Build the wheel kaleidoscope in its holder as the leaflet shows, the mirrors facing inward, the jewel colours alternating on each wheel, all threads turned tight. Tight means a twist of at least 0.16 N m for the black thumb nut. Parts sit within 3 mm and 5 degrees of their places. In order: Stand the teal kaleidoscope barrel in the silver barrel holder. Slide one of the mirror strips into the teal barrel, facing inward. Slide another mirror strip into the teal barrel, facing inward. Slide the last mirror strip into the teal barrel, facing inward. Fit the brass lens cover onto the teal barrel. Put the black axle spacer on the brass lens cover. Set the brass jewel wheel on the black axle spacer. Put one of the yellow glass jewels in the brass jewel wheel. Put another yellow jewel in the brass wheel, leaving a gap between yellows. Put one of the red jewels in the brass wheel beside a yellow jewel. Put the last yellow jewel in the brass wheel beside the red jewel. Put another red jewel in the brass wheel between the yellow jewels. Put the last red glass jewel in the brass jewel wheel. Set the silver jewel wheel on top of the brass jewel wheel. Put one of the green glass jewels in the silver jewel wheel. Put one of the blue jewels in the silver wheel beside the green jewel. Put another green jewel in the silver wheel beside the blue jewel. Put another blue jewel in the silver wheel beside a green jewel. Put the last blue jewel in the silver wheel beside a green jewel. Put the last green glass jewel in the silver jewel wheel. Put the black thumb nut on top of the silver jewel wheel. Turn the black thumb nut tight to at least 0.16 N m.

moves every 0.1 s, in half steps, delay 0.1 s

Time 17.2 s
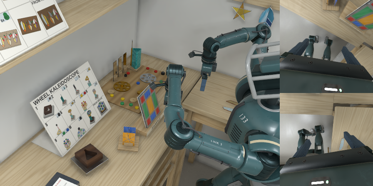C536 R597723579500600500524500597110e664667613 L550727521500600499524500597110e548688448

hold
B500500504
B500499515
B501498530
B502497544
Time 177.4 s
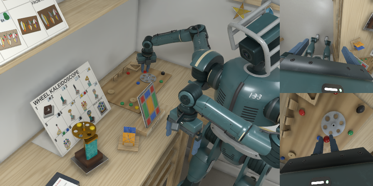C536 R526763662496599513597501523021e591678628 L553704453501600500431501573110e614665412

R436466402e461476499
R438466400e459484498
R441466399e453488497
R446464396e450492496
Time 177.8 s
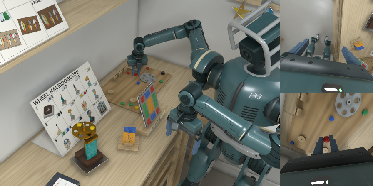C536 R512755640496599512597501523021e583673628 L553704453501600500431501573110e614665412

R450464395
R452464393
R452466393
R453466391
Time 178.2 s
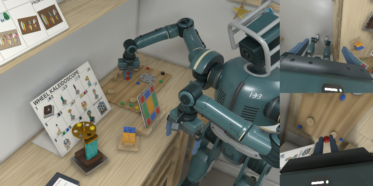C536 R500747617496599512597501523021e571671627 L553704453501600500431501573110e614665412

R455466392
R454466394e424520475
R454466394e421528470
R455466392
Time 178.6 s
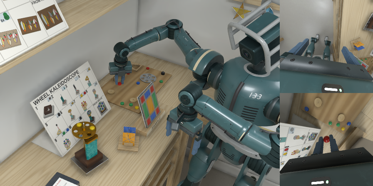C536 R490739593497599512597500523021e555673622 L553704453501600500431501573110e614665412

R455468390
R460474389
R465478386
R467482383
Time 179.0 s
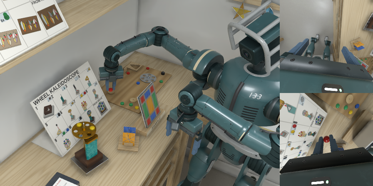C536 R480732569497599512597500523021e536679612 L553704453501600500431501573110e614665412

R470486381
R472490382
R472490382e437514404
R472488382
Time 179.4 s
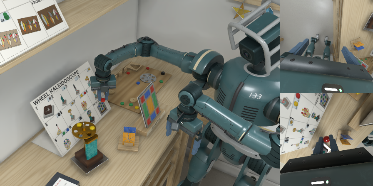C536 R473729543497599512597500524021e520686594 L553704453501600500431501573110e614665412

R472486380500500502500
R476490383
R476492391
R479492410
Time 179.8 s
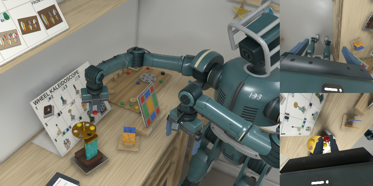C536 R467726517498599513597499523021e509687570 L553704453501600500431501573110e614665412

R484496430
R490504458
R495512480
R497510495
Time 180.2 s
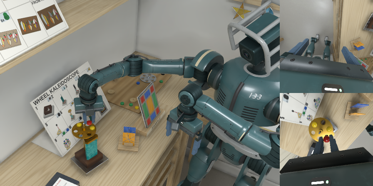C536 R463725501497599513597500523021e507687553 L553704453501600500431501573110e614665412

hold
R500500500
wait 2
R500512498
R501524496
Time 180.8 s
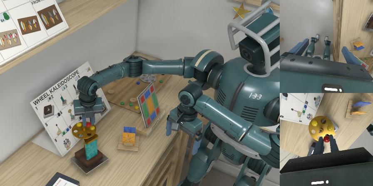C536 R463726500497599512597500523021e507687552 L553704453501600500431500573110e614665412

R501534494
R501540494
R501536496
R500526498
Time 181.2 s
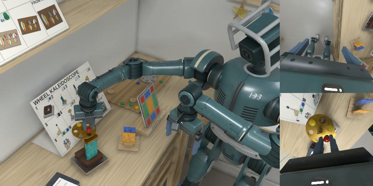C536 R463733499497599513597500523021e507690552 L553704453501600500431500573110e614665412

R500518498
R500512498
R500506500
hold
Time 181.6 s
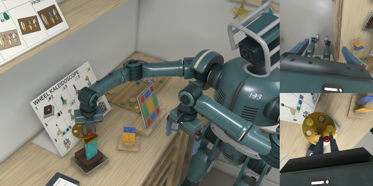C536 R463738498497599512597500523021e507692552 L553704453501600500431500573110e614665412

hold
R500500500500500500510
R500500500500500500505
hold
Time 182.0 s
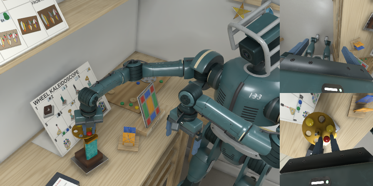C536 R463738499497599512597500523029e507692552 L553704453501600500431500573110e614665412

hold
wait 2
R500496500
R500482500
R499462504500500500507e498478501
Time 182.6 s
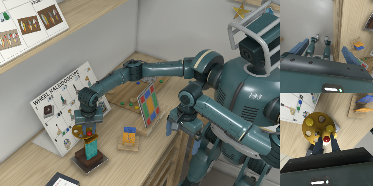C536 R463738499497599512597500523026e507692552 L553704453501600500431500573110e614665412

R502434517500498500500
R503416536498494500500
R507436572492484498500
R509470603487474495500
